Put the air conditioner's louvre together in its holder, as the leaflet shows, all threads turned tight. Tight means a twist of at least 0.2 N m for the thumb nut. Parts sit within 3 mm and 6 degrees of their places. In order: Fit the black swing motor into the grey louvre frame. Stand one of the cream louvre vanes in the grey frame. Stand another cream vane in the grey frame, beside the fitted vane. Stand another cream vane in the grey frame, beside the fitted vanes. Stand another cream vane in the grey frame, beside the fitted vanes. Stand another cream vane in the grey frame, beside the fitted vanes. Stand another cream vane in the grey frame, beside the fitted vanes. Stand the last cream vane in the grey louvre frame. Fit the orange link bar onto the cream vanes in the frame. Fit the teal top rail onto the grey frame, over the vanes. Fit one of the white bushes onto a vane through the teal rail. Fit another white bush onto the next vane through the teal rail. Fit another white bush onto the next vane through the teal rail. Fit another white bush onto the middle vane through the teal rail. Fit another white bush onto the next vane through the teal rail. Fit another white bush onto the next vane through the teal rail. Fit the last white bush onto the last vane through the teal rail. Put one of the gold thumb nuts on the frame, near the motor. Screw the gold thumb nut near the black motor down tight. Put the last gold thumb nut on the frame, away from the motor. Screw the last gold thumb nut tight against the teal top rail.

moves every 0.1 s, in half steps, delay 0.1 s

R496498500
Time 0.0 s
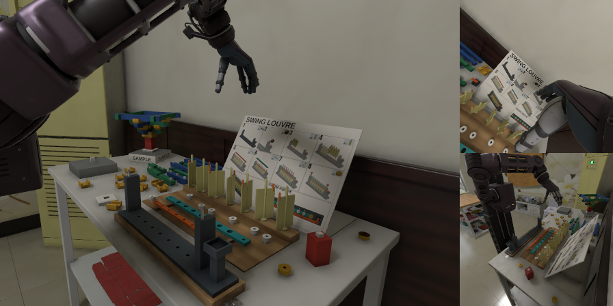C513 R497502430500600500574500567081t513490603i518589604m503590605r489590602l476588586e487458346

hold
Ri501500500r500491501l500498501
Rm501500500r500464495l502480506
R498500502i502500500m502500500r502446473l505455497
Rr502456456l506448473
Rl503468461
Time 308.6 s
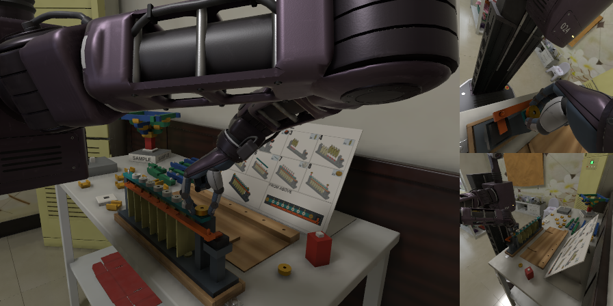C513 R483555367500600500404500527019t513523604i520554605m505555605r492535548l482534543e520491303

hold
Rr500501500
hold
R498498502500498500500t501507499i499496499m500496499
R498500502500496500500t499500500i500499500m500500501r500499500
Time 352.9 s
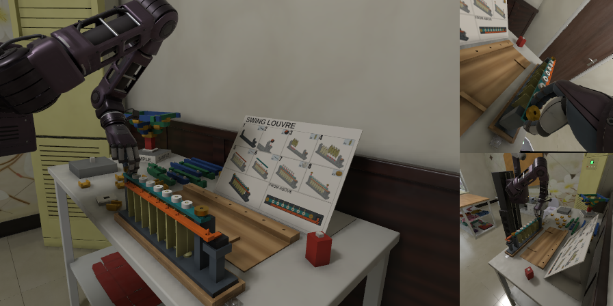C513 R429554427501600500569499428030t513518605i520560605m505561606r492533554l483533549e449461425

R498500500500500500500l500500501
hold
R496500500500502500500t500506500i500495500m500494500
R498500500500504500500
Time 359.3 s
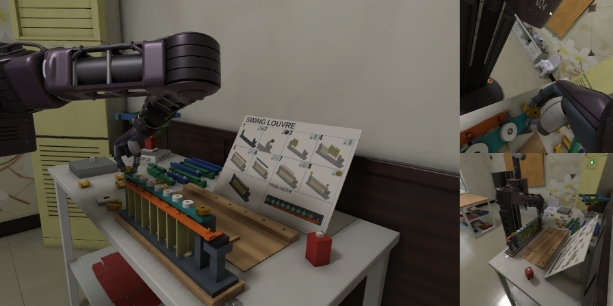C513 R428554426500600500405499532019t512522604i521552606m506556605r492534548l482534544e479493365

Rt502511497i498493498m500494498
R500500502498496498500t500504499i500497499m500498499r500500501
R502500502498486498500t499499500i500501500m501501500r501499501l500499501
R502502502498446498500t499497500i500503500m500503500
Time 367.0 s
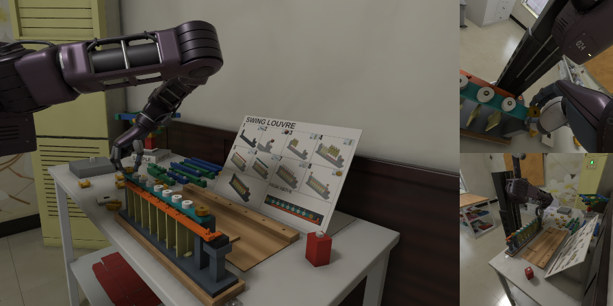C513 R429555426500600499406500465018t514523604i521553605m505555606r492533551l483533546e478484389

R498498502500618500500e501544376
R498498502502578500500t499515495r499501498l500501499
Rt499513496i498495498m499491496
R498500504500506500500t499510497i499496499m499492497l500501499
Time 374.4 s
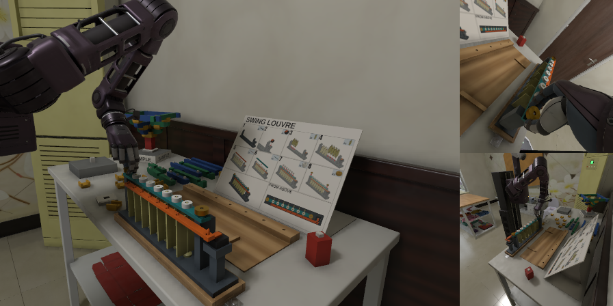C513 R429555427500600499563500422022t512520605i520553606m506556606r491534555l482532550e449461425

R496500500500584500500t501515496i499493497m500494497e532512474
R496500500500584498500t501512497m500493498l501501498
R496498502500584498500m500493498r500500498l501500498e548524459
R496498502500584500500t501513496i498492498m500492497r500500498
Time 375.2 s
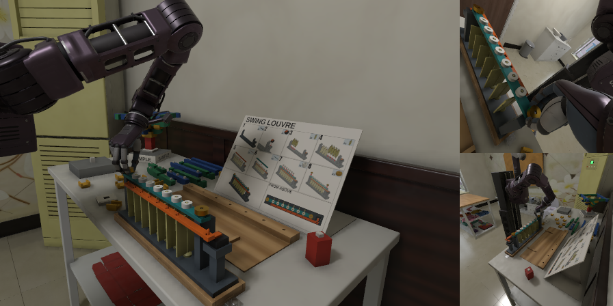C513 R429555427500600499458499409018t513525604i520554605m505556605r492533550l482533545e467470409

R496498504500584498500t501517495i498489496r500501498e552566405
R496498504500584498500e542564402
R496500504502584498500e532558402
R498500504502584500500e522552401
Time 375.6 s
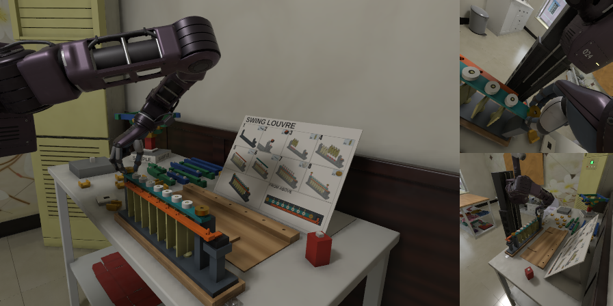C513 R429555426500600499415499447018t513524604i520553605m505556605r492534548l482534543e477483392

R498500504502584500500
R498500506500586498500
R498500506500586498500t500518494m500491496r500501499l500501499e499528414
R498500504502568500500
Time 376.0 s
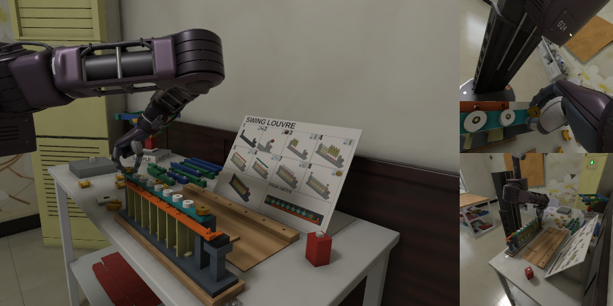C513 R429555426500600499400500501018t513524604i520552605m505555605r492534548l482534543e480490374

R498498504502536500500
hold
R498500504
Rt501519493i498492497r499501500
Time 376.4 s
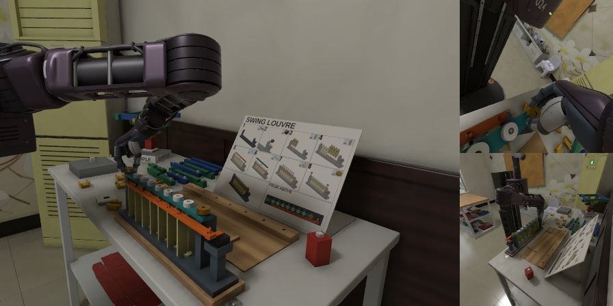C513 R429555426499600499405500532018t512523604i520552605m505555605r492535547l482535542e479493365

R498500502500500500500
hold
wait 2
R498500502500500500500
hold
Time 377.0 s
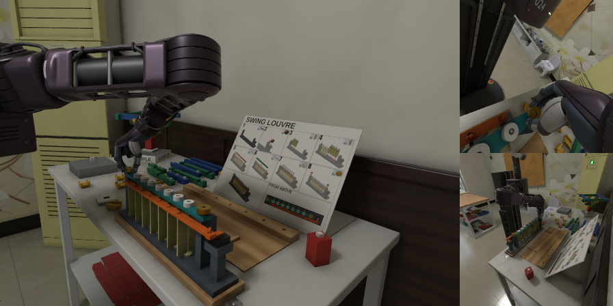C513 R429555426499600499405499533017t511523604i520552605m505555605r491536547l482535542e479493365

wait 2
Rt502518495i499492498
R498500502502496498500t501509498i500496499m500496499
R498500504502484496500t500499500i500501500m500501500
R498500504502444496500t500498500i500502500m500502500
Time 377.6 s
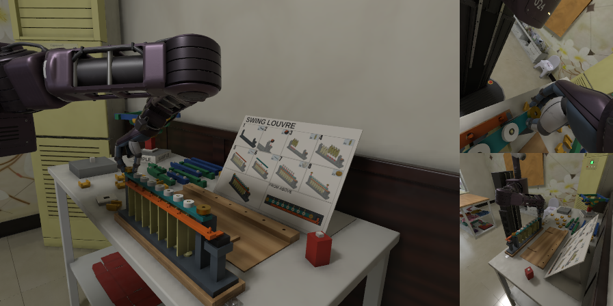C513 R429555426498600499406499533018t511523604i520552605m505555605r491536547l482535542e479493365

R498500504502402498500t499496500i499504500m500504500
R498500504500376500500e501486612
R498500502500368502500i499501499e491478624
R498500502500368502500e474452631
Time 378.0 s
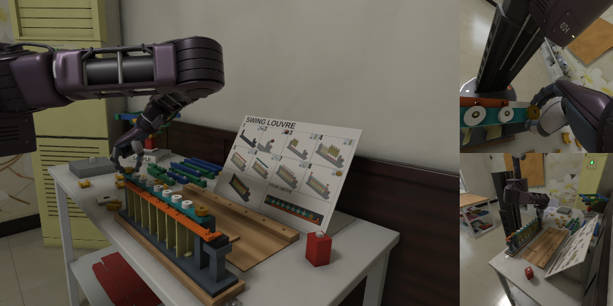C513 R429555427500600500402500478026t511519604i520558605m505559605r491536547l482535542e480492380

R498498502500370500500e456426630
R498498500500370500500i500499500e434408628
R498498500500370500500e421410616
R498498500500370500500e410414601
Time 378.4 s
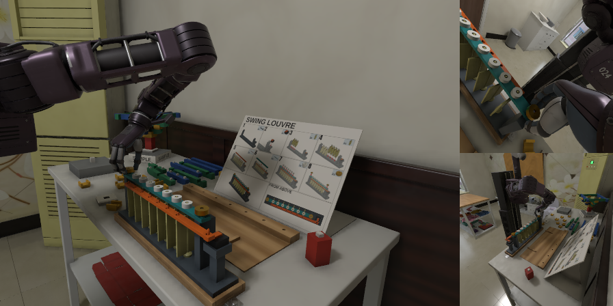C513 R429555427500600500455500410028t511518604i519558605m505560605r491536547l482535542e472479405

R498500500500370500500e407424585
R498500498500370500500e418444563
R498498500500378500500e423450548
R498498500500420500500t501500500i500502500r500499503l500499501e444464527
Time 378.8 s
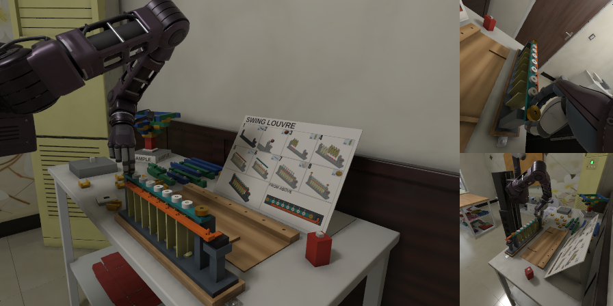C513 R429555427500600500542500409027t511518604i519557605m505560605r491536547l482535542e455465422

R498498500500466500500i500503500l500498504
Rm500501500r501498504l500499503
R498500500t501500500r500499504l501499505
Ri500501500r500499504
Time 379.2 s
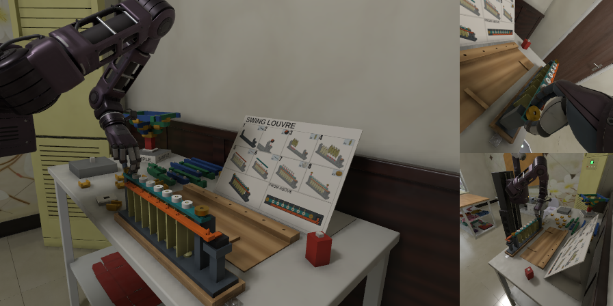C513 R429555427500600500571500430029t512518604i519559605m505560605r491535550l481533545e448460425

Rt501505500i500497500m500495500r500500504l501499504
R498500500500502500500m500495500l500500502
R498500500500508500500
R498500500500514500500t500499500i500497500m500495500
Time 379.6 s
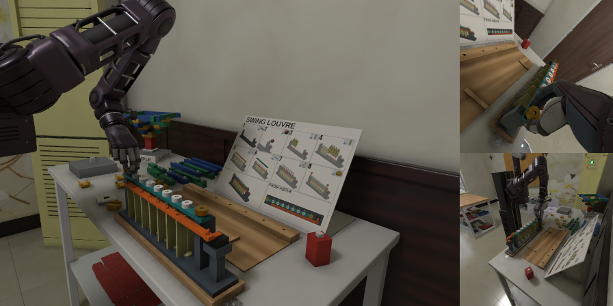C513 R429555427500600500571500429024t513521604i519558605m505557605r492534555l482533550e448460425

R498498500500532500500i500497500m500501500
R498498500500556500500i500497501m500501500e519506487
R498500500500576500500i500496500
R498500502500584498500t501507499i500499500m500495499e531512476
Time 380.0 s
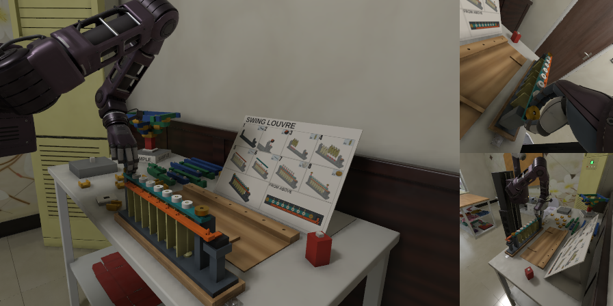C513 R429555427499600500554500416024t512520604i520555605m505557605r492534555l482533550e450461424

R498500502500586500500t501514497i499496498m500492498r500500498l500500498
R496500502500584500500t502520494i499492497m499488496l501500498e548526459
R496500500500584500500m499488495r500500497e557534449
R496500500500584500500t501515495l501501498e560538441
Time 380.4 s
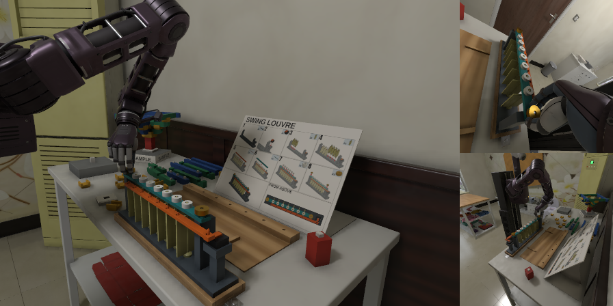C513 R429555427500600500500500400019t513524604i520554605m505556606r492534554l482533549e458465418

R496500500500584500500t500516495r500500498e560544433
R496498502500584500500t499510497i499495498m500492497r500500498l500500498e561556421
R496498502500584500500t499512496i499494498m500491496r500500498l500500498e557564413
R496500502500584500500t499514495i498492497m500489496r500500498e549566409
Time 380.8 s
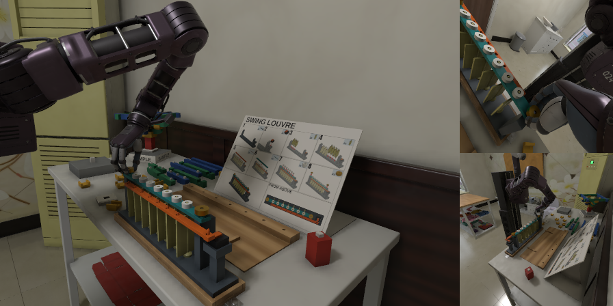C513 R429555427500600500445500417018t514524604i520554605m505556605r492534552l483534546e470473405

R496500502500584498500t499517494i498491497r500500498l500500498e539564408
R498498504500584498500r500500498e532558402
R498498504500584500500i499492498r500501498l500501498e522556403
R498500504502582500500
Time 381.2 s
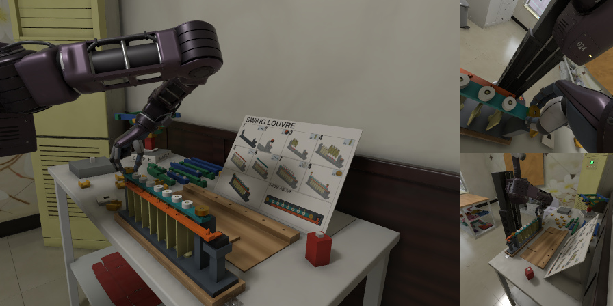C513 R429555426500600499408500460018t514524604i520554605m505556605r492534549l482533544e478485387

R498500504502584498500
R498498504500584498500e499522414
R496498504500566500500r500501499l500501500
R498500504502536500500
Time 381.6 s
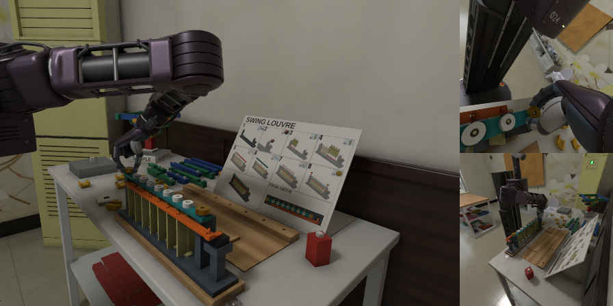C513 R429555426500600499401500516018t512524604i520553605m505556605r492535548l482535543e480492370

R498500504
hold
hold
R498500502500500500500t504518494i499495498r499501500
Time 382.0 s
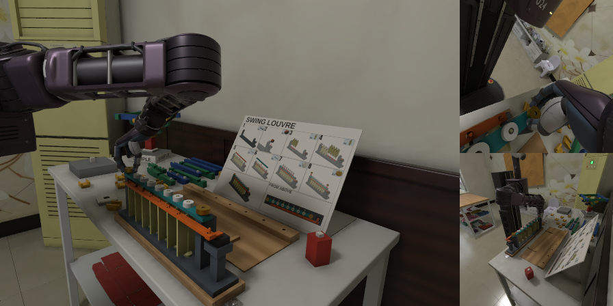C513 R429555426499600499405499532018t510523604i520552605m505556605r492536547l482535543e479493365

hold
hold
hold
R498500502500500500500
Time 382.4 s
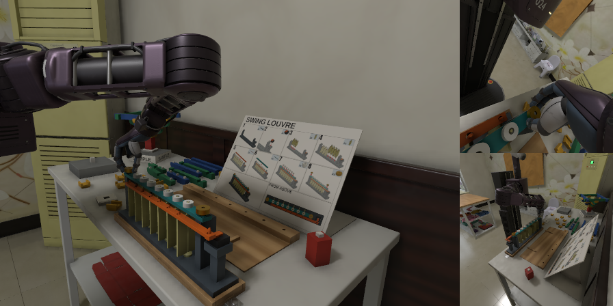C513 R429555426498600499406499533018t511524604i520553604m505556605r491536547l482536543e479493365

hold
Rt504518494m499488495
hold
Rt503513497i499496499m500491497
R498500504500496498500t501504499i500499499m500497499
R498500504500484496500t499499500i500501500m500501500
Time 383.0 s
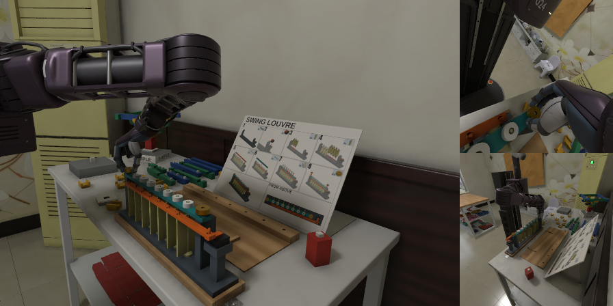C513 R429555426498600499406499533018t512523604i520553604m505556605r491536547l482536543e479493365

R500500504500446498500t499497500i500503500m500504500
R500500504502406500500t499496500i500504500m500505500
R498500504500384500500m500503500e502488606
R498500502500380500500t500498500
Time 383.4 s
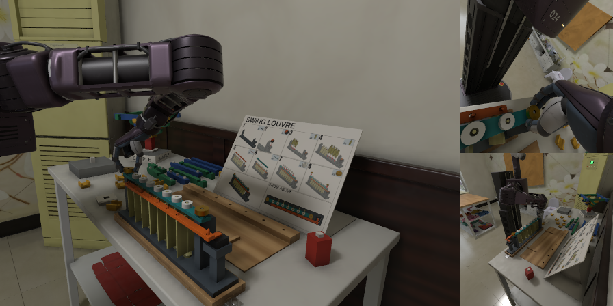C513 R429555427500600500400500500025t511520604i520557605m505559605r491536547l482536543e480492374

R496498500500380500500e479464619
R496500500500380502500e463434622
R498498500500380500500e443410623
R498498502500390500500t501500500i500501501r500500503l500500502e438420605
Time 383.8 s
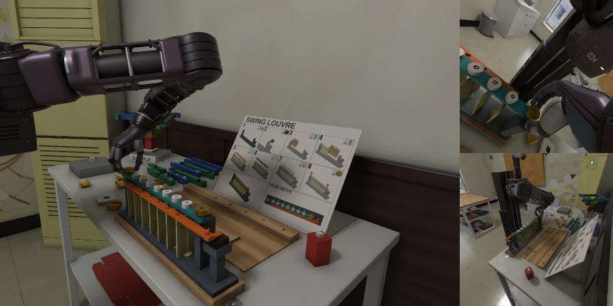C513 R429555427500600500431500427028t511519604i520558604m505561606r491536547l482536543e476486397

R498498500500430500500i500502501r500498505l501498504
hold
hold
Rr500500502l500499502
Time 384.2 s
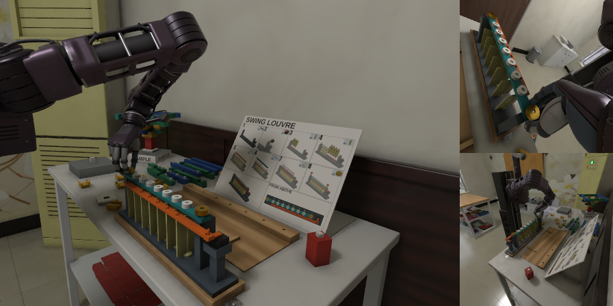C513 R428555427500600500477499403029t512519604i520560605m505561606r491535552l482534546e468476410

Rt501500501i500498500m500498500r500499503l500499503
R498500500t501504501i500495500m500494500
R500500498i500495500
Rt500505500i499494500m500494500r500500501
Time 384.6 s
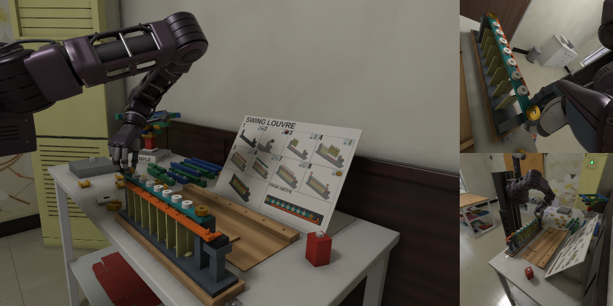C513 R429555427500600500476500403027t512519605i520558605m505559606r491534555l482533549e468476410

Rt500505500i499494500m500500499
R498498500500508498500t500501500i500496500
R498498500500524498500t501511497i499495498m500493497r500500499e505496486
R498500500500536500500t502519493i499491496m499488496r500500497l501500498
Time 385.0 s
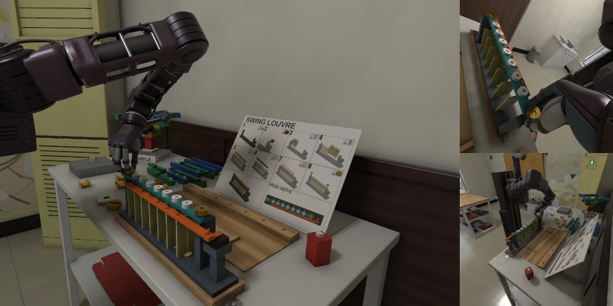C513 R429555426500600500475500403021t512522605i520554606m505557605r491534555l482533550e469476410

R498500500500540500500
R498498502500540500500t504519493i498492497
R498498502500540500500t505521492i498492497m500487495r500500498l501500498e512500471
R496498502500540500500t507523492i497490497m500486495r500500498
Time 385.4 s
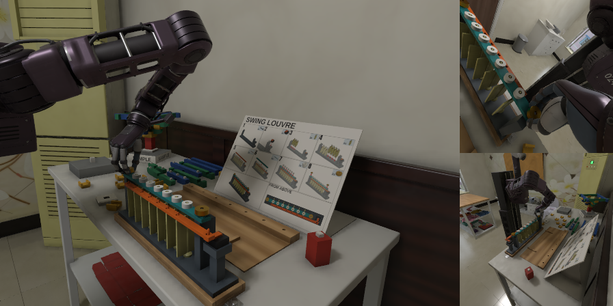C513 R429555426500600499451500413018t510524604i521552605m505557605r491534553l483533548e471476405

R496498500500540498500t507524491i497489496m500485494r500500498l500500498
R498498500500540500500i497488496r500500498l500500498e521518457
R498498502502540500500t508524491r500500498e523530453
R498498502502532500500
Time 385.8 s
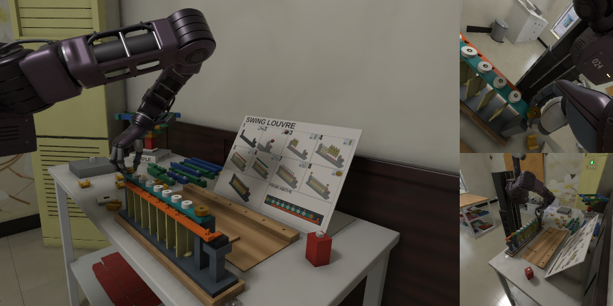C513 R429555426500600499430500429018t509524604i520553605m505557605r492533551l482533546e474477399

R496498502500520498500t510524491r500501498l500501499e511524477
hold
R498498504500504500500
hold
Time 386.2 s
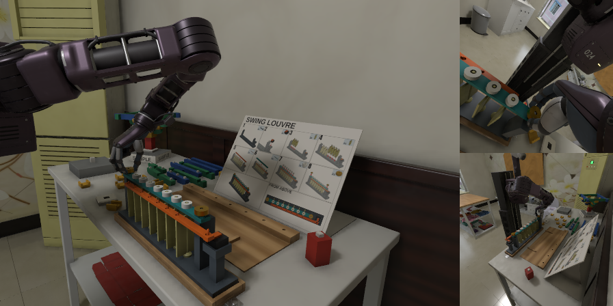C513 R429555426500600499420500440018t509524604i520552605m505557605r492534548l482533544e476482393

Rt511524491r500501499l500501499
hold
R498498504500504498500
R498498504500514498500t512525491r500501499l500501499
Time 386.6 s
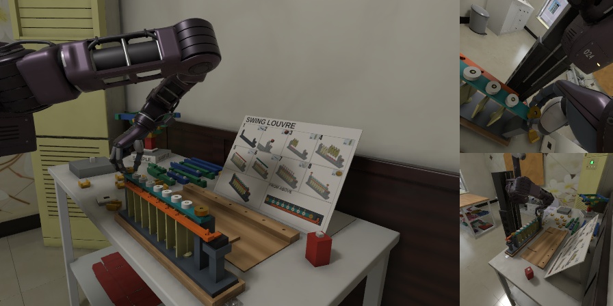C513 R429555426500600499420499441018t509524604i521552605m505557605r492535548l482534543e477482393

R498498502502524500500
R498498502502522500500e508514472
hold
Re505512490
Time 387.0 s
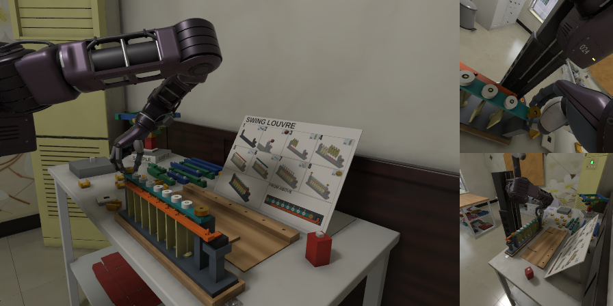C513 R429555426500600500413500450018t510524604i521552605m505557605r492536547l482535542e478483390

hold
Rt512525490i497488495m499484494
hold
hold
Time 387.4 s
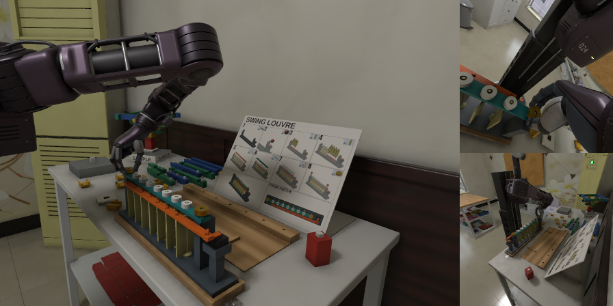C513 R429555426500600500413500451018t510524604i521552605m505557606r492536547l482535542e478485389

R498500504500494500500
R498498502500482500500t513525490
R498498502500474500500
R498500502500470500500
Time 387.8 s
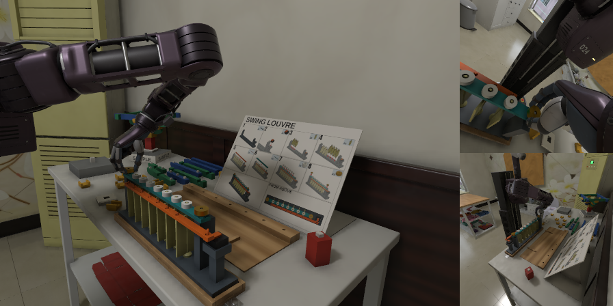C513 R429555426500600500415500447018t511524604i521553605m505556606r492536547l482535542e478485390

R498500502500478500500
hold
R500498500500498498500t507524490i497486495m500487494
hold
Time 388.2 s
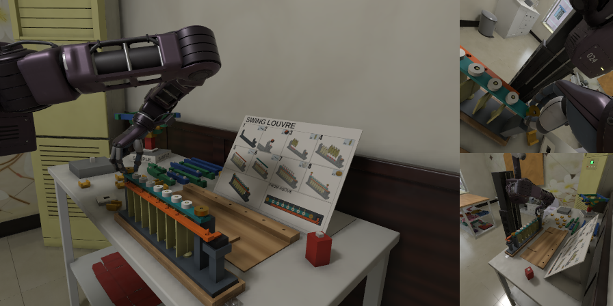C513 R429555427500600500424499434018t516524605i521553605m505555605r492536547l482535542e477485394

hold
Rt504518494i498490497m500490496
Rt501505499i499497499m500497499
Rt500498500i500501500m500501500
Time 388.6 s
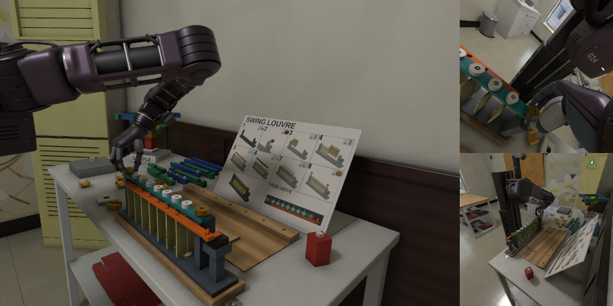C513 R429555427500600500425500434018t515524604i521554605m504556605r492536547l482535542e477485394

Rt501496500i500503500m500503500
Rt501494500i500505500m500504500
Rt499494500i499507500m501505500r500498502l500499501
Rt498497500i499505500m501504499r500499505l501498505
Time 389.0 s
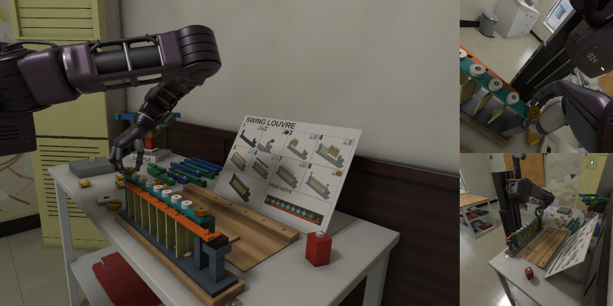C513 R429555426500600500424500435027t515519605i521558605m504560606r492536547l482535542e477485394

Ri499502500m501500500r500499504l500499503
Rm500499500l501499505
Rt499500500r500501503
Rm500499500r500500503l500499503
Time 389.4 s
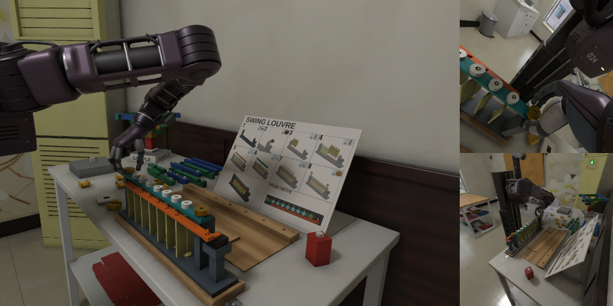C513 R429555426500600500424500435032t513517605i520561605m505562606r492534551l482533547e477485394

hold
Rr500500502l500500501
hold
Rr500500501
Rt500499500i500501500m500501500r500499501
R498496500t500492500i500508500m500509500
R498490500
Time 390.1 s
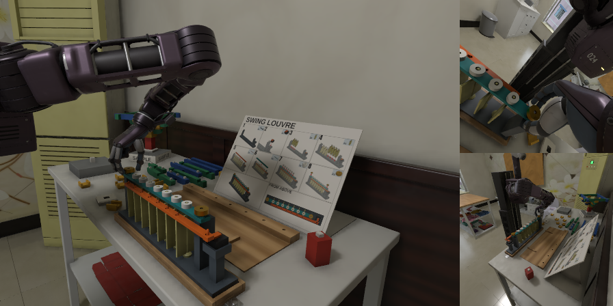C513 R429555426500600500424500435032t513517605i520561605m505561605r492534555l482533550e477485394

R498482500
R496476500
R494464498i500501500e497478490
R490454493e497470484
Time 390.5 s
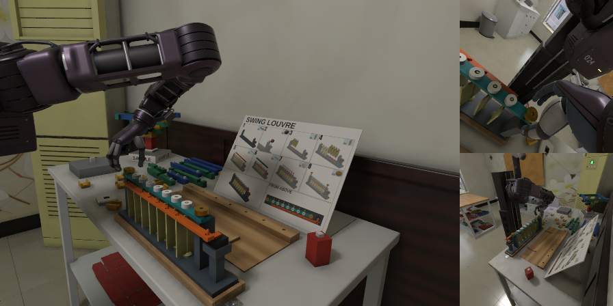C513 R429552426500600500424500435047t513510605i520569605m505570606r492534556l482533550e477484393

R477440481
R460426468
R450422457
R449426455e492462471
